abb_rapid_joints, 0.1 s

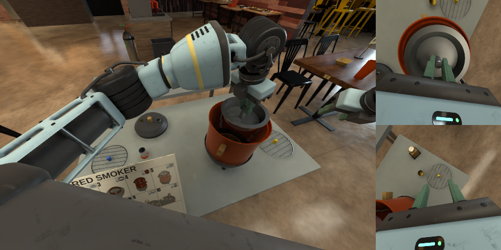R joints 104 66 -66 111 61 -85 -124, 571 -389 342, 56 -14 -82, -25 -97 0, 47. L joints 114 -3 -72 71 -102 93 20, 538 -110 346, 16 -21 -97, -78 -62 0, 17. Torso joints 423. Base. Head 12 49. Camera 181 16 629, 64 14 -75, 21 -98 0
T_ROB_R: MoveAbsJ [103.6,65.8,-66.3,110.7,60.9,-84.6,-123.8], vmax, fine, tool0;
T_ROB_R: g_MoveTo 47.5;
T_ROB_L: MoveAbsJ [113.9,-2.8,-71.7,71.3,-102.3,92.7,20.4], vmax, fine, tool0;
T_ROB_L: g_MoveTo 16.7;
Set_torso [423.3];
Set_base [0.0,0.0,0.0];
Set_head [12.0,49.0];

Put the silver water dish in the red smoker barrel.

T_ROB_L: MoveAbsJ [111.1,-1.8,-73.7,72.7,-103.9,90.7,20.6], vmax, fine, tool0;
T_ROB_L: g_MoveTo 0.3;
Set_base [0.1,0.1,0.0];
